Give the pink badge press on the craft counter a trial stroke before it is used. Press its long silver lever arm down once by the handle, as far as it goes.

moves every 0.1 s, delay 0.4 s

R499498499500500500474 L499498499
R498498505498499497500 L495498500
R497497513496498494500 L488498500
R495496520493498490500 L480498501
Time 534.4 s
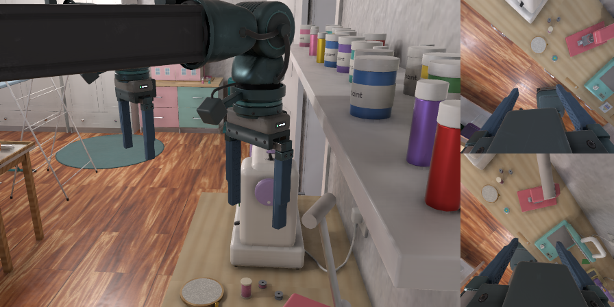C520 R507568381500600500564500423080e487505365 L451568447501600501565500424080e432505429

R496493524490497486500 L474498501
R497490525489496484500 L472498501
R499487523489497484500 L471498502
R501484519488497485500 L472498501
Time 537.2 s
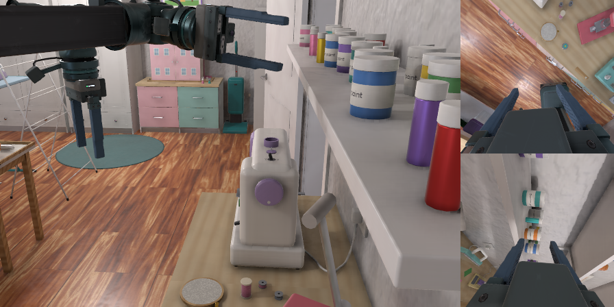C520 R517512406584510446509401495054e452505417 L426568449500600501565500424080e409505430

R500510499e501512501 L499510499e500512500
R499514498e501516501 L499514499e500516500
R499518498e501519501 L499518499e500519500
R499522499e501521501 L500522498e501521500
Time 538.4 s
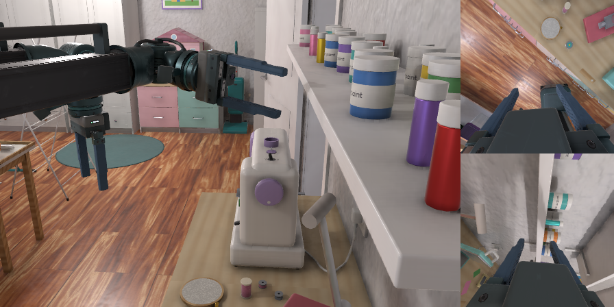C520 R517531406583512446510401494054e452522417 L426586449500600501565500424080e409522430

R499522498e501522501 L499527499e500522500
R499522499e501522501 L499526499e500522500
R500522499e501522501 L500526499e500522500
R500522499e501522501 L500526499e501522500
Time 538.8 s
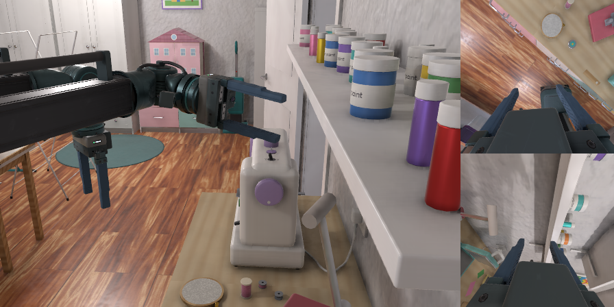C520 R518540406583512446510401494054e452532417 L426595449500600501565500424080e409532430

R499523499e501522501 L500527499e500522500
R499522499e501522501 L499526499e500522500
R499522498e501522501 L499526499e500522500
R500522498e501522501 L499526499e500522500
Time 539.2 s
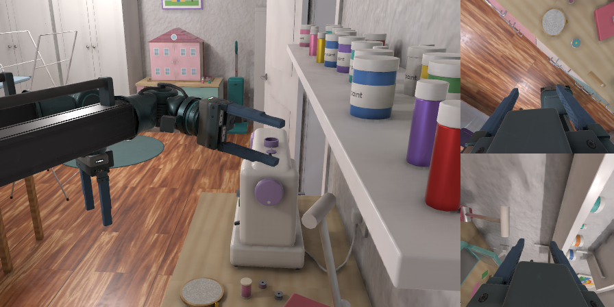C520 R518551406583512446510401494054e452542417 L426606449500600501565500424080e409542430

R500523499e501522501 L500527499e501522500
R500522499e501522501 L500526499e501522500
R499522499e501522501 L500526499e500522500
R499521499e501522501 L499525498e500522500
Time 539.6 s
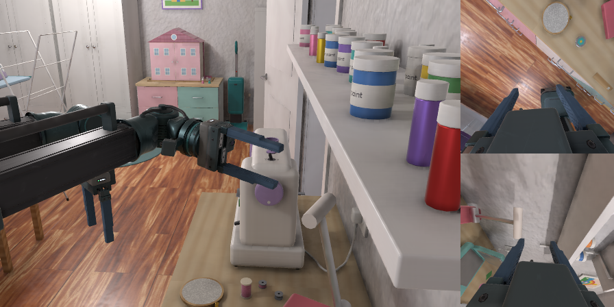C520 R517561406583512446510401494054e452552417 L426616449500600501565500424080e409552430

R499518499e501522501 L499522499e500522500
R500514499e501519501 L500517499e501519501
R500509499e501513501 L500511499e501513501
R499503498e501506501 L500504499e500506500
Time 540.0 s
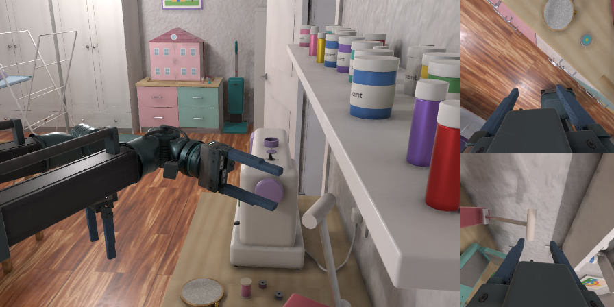C520 R517571406583512446510401494054e452562417 L426626449500600501565500424080e409562430

R499499498
hold
hold
hold
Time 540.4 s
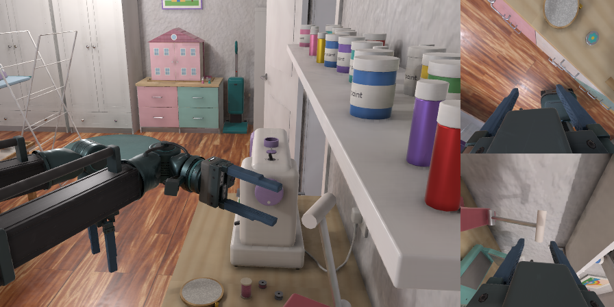C520 R518577406584510446509401495054e452570418 L426634449500600501565500424080e409570430

R509499493
R519499486
R527499480
R530499479501500500500
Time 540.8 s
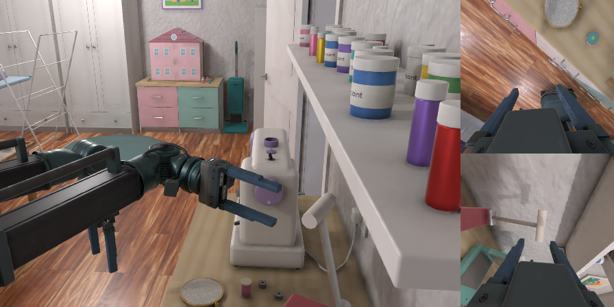C520 R517578406584510446509401495054e452571417 L426634449500600501565500424080e409571430

R531499478
R530499479
R524498483
R517498488
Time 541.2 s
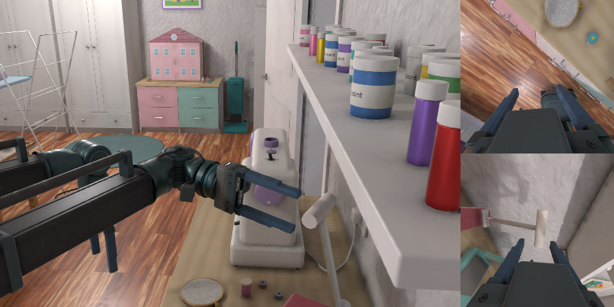C520 R525578401584511446509401494054e459571413 L426634449500600501565500424080e409571430

R508498494 L499498499
hold
hold
R499498499500500500470
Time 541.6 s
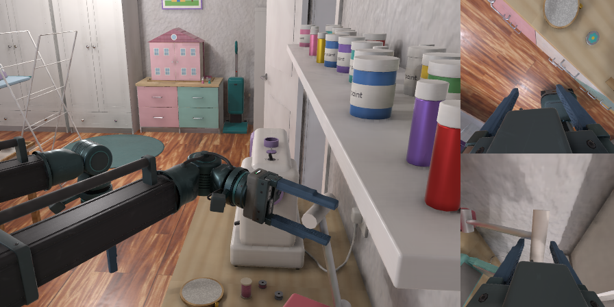C520 R538578392583511446509401494054e470571406 L426634449500600501565500424080e409571430

hold
hold
hold
hold
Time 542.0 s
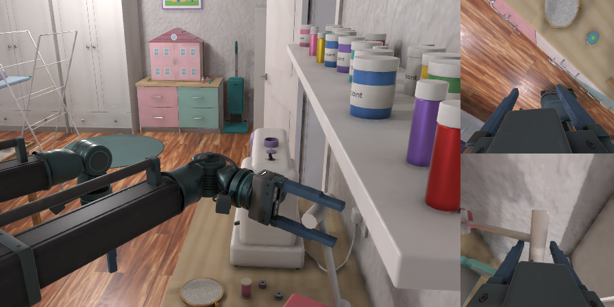C520 R540578391583511446509401494054e472571405 L426634449500600501565500424080e409571430

hold
hold
hold
hold
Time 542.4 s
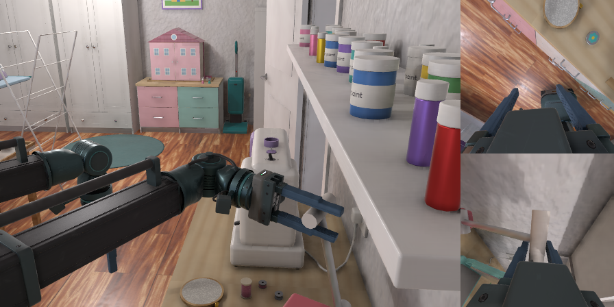C520 R540578391583511446509401494028e472571405 L426634449500600501565500424080e409571430

R491501504501500501500
R482505510502500503500
R472513516504500506500
R467520520505500509500
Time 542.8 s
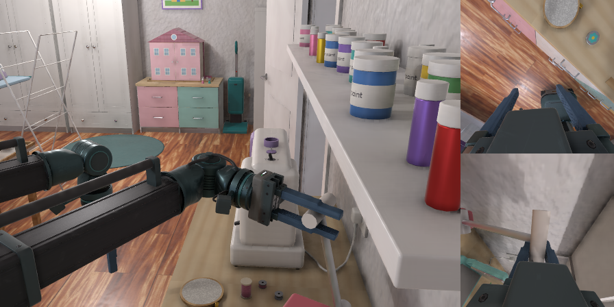C520 R540578391583511446510401494026e472571404 L426634449500600501565500424080e409571430

R466527520507500511500
R468531519509500513500
R471534517509500515500
R474535515510500516500
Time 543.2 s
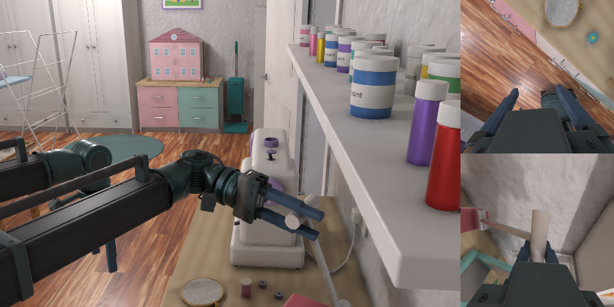C520 R533581395583516446514401491026e466570408 L426633449500600501565500424080e409570430

R478535513510500516500
R482534511510500516500
R485532509510500516500
R487531507511500516500
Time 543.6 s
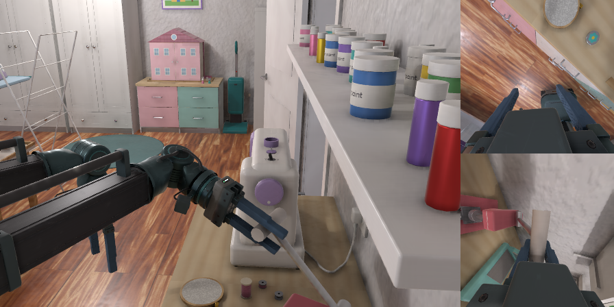C520 R518596405577540450534408478026e457571414 L426633449500600501565500424080e409571430

R489529506511500516500
R491527505510500516500
R493525504510500516500
R494522503510500515500
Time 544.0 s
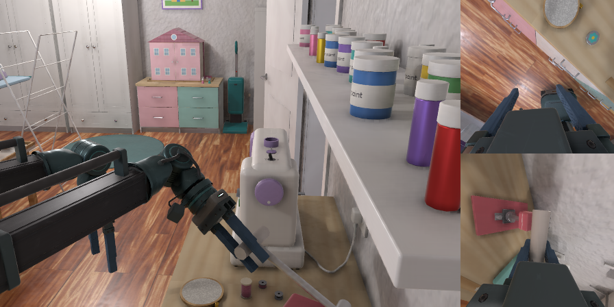C520 R511610410565563458553422466026e456571415 L426633449500600501565500424080e409571430

R496516502509500513500
R497510501506500509500
R499504500503500505500
hold
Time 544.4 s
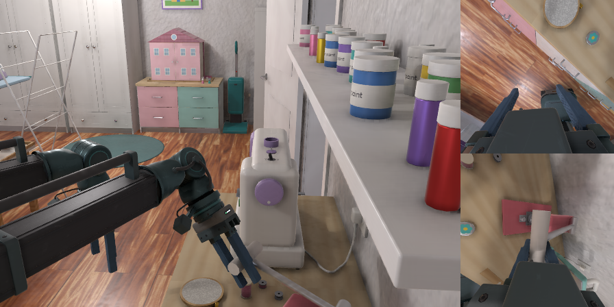C520 R507622412548582469569442456026e461571411 L426633449500600501565500424080e409571430

hold
R500503499503500504500
R499506500505500507500
R499504500503500505500
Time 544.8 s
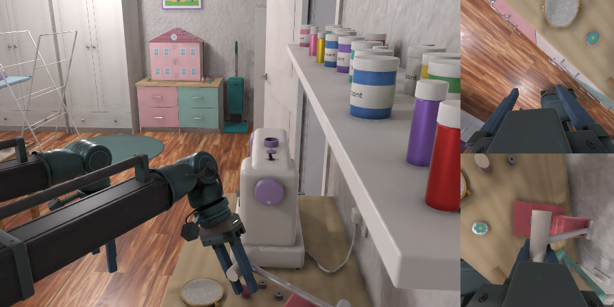C520 R506626413539589475575454452026e466571408 L426633449500600501565500424080e409571430

hold
hold
hold
R501493499497500495508
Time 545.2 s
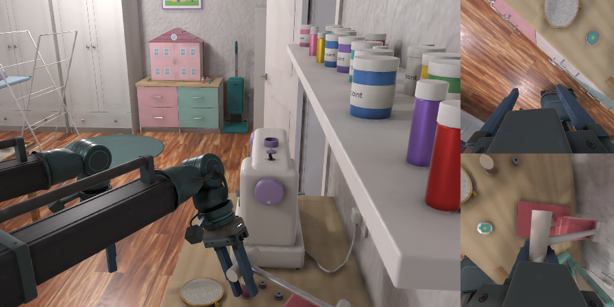C520 R505628413533592479577461450026e469570406 L426633449500600501565500424080e409570430

R502487498494500490500
R502481498491500486500
R503475497490500484500
R503471497489500483500
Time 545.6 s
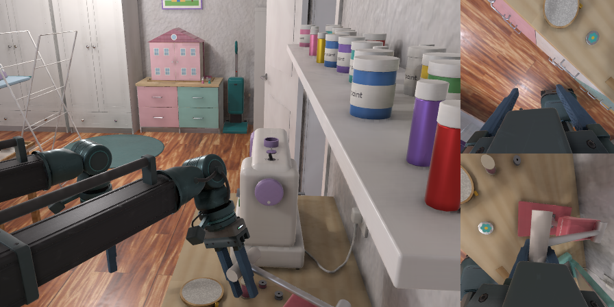C520 R506628413533592479577461450026e470571406 L426633449500600501565500424080e409571430

R505469496489500482500 L499498499
R506466495489500482500
R509464493489500482500
R511462492489500482500
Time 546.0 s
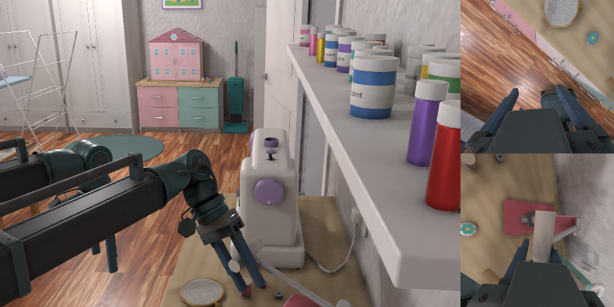C520 R508621411550580468568441456035e464571410 L426634449500600501565500424080e409571430

R514460490489500482500
R519458487489500482500
R522457485489500482526
R525457483489500483500
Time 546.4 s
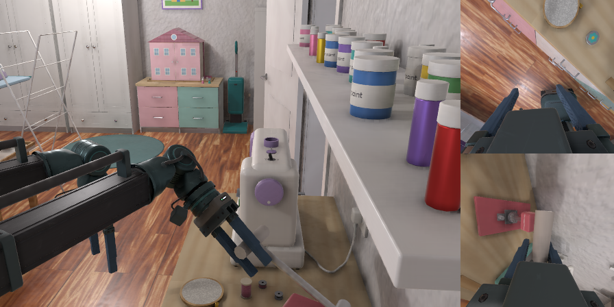C520 R512611409565563458553422465034e457571414 L426634449500600501565500424080e409571430

R526459482490500484500 L499498500
R526464482491500486500
R523469484493500489500
R512477491495500492500
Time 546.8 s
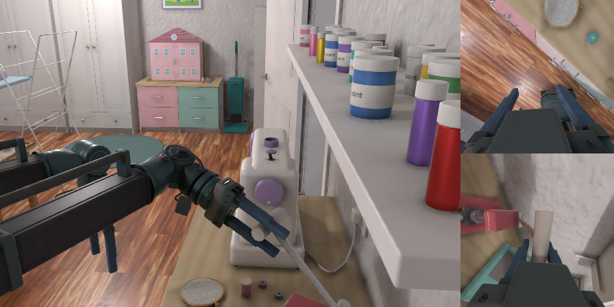C520 R521593403579535449529406481034e458571414 L426634449500600501565500424080e409571430

R498485500497500495500
R480491511
R468495519
R467496519
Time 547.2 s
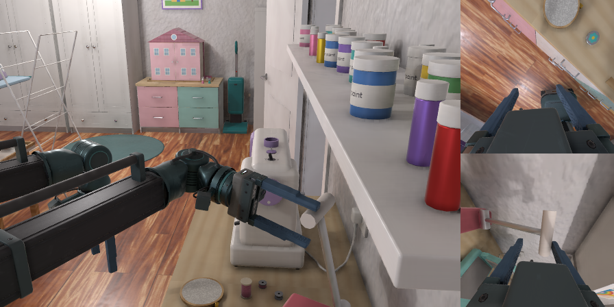C520 R531582397583517446514401491060e464571409 L426634449500600501565500424080e409571430

R474497515
R486498507500500500500
L500498499
hold
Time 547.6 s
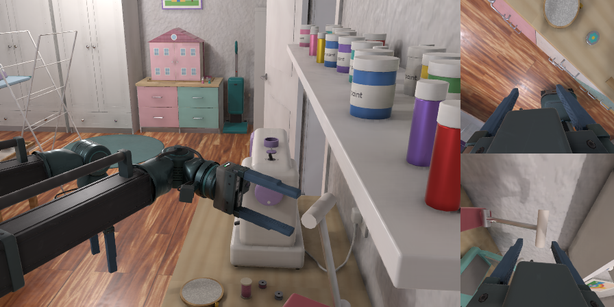C520 R523578402584512446510401494060e458571413 L426634449500600501565500424080e409571430

hold
hold
hold
R499497498
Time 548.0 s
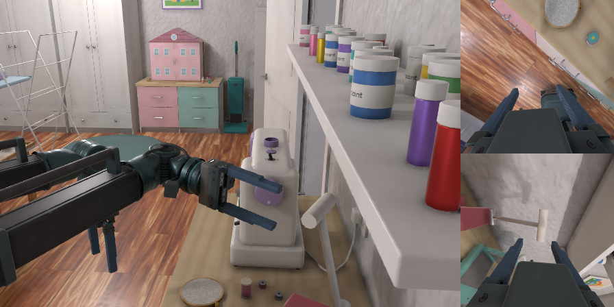C520 R517578405584511446510401494060e452571417 L426634449500600501565500424080e409571430

hold
hold
hold
hold
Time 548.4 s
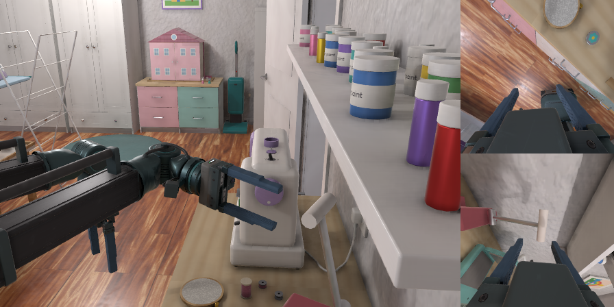C520 R518578405584511446510401494060e452571417 L426634449500600501565500424080e409571430

hold
hold
hold
hold
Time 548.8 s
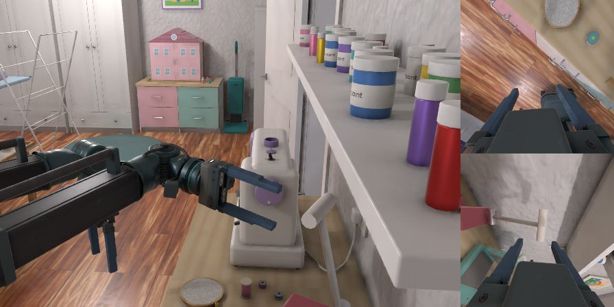C520 R517578405584511446509401494060e452571417 L426634449500600501565500424080e409571430

hold
hold
hold
hold
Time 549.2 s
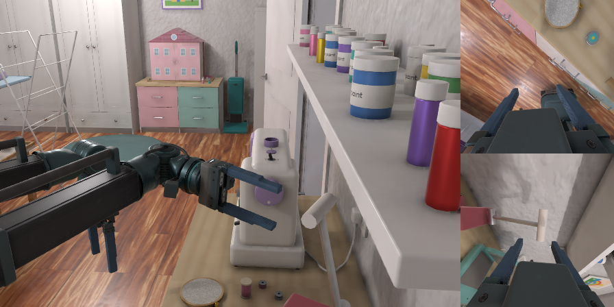C520 R517578405584511446509401494060e452571417 L426634449500600501565500424080e409571430

hold
hold
hold
hold
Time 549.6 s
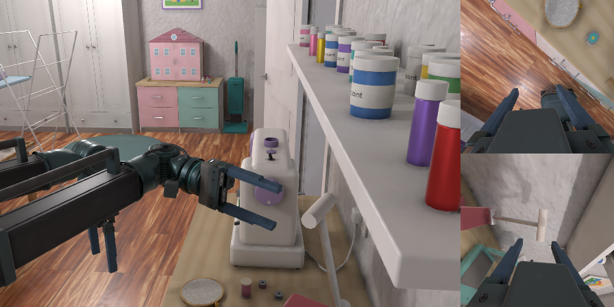C520 R517578405584511446509401494060e452571417 L426634449500600501565500424080e409571430

hold
hold
hold
hold
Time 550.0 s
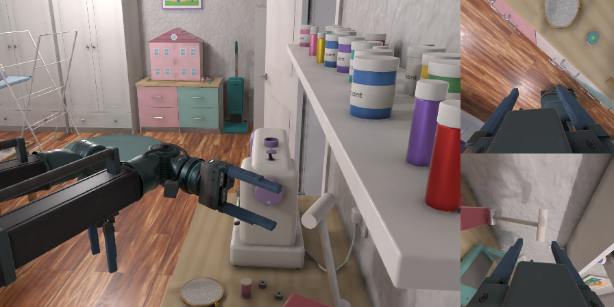C520 R517578405584511446509401494060e452571417 L426634449500600501565500424080e409571430

done
